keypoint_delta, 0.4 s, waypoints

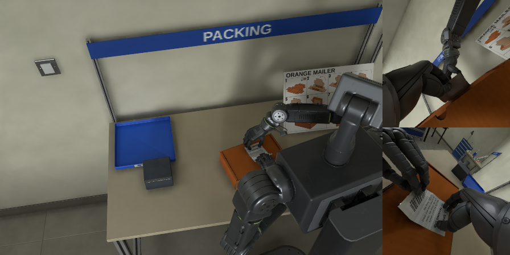R 217 1240 934, 0 100 0, -97 0 -25, 31, tips 12 17 104, 18 61 105, 3 61 105, -10 62 102, -23 63 92. L 246 1224 859, -28 43 86, 13 90 -41, 0, tips 14 -39 102, 17 -47 105, 4 -47 105, -11 -43 102, -23 -44 92. Base. Camera 1327, -4 76 65, 100 5 0

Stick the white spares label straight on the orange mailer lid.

R501503501505501500496501498t500500500i500500500m501500500r500500500l500500500 L500500500501504499499496503t500496499i500504499m500501500r500500500l500500500 B500500500
